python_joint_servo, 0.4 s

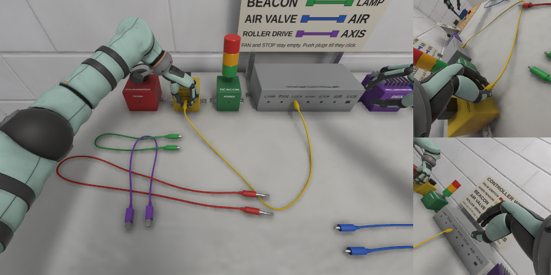R joints 9 78 22 118 95 -38 11, 539 -350 169, 58 28 -77, 69 33 64, 21, tips 13 23 105, 18 56 105, 3 56 105. L joints 91 29 -43 43 126 -100 -32, 661 61 47, 1 0 -100, 1 100 0, 7, tips 15 -30 104, 20 -48 105, 3 -49 106. Torso joints 152. Base. Head 0 34. Camera 208 -2 409, 66 0 -75, 0 -100 0
right.servo_j([0.149, 1.364, 0.391, 2.053, 1.663, -0.664, 0.185])
right.gripper.move(0.021)
right.move_thumb(0.013, 0.023, 0.105)
right.move_index(0.018, 0.056, 0.105)
right.move_middle(0.003, 0.056, 0.105)
left.servo_j([1.593, 0.501, -0.747, 0.748, 2.197, -1.745, -0.550])
left.gripper.move(0.007)
left.move_thumb(0.015, -0.030, 0.104)
left.move_index(0.020, -0.048, 0.105)
left.move_middle(0.003, -0.049, 0.106)
torso.move(0.152)
base.move(0.000, 0.000, 0.000)
head.move(0.000, 0.602)

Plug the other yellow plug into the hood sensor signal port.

right.move_thumb(0.013, 0.022, 0.105)
right.move_index(0.018, 0.056, 0.106)
left.servo_j([1.587, 0.508, -0.749, 0.772, 2.191, -1.739, -0.533])
left.move_thumb(0.015, -0.028, 0.104)
left.move_index(0.020, -0.050, 0.105)
left.move_middle(0.003, -0.050, 0.106)
head.move(0.000, 0.600)
